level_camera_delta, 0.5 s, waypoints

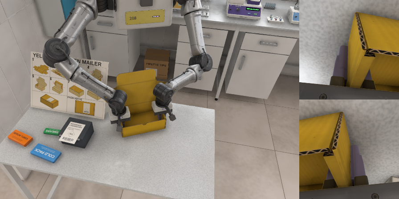R -124 913 772, 0 100 0, -96 0 -28, 9. L 83 912 833, 1 100 0, -96 1 -28, 9. Base. Camera 1758, 2 69 73, 100 -2 0

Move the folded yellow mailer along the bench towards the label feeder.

R500503500500500500515 L500500501500500500515 B500500500
